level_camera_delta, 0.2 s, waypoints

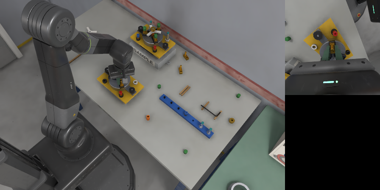R -117 963 621, -11 99 2, -95 -10 -29, 15. Base. Camera 1068, -1 87 49, 100 1 0

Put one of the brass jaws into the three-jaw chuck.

R500502500498500491485 B500500500
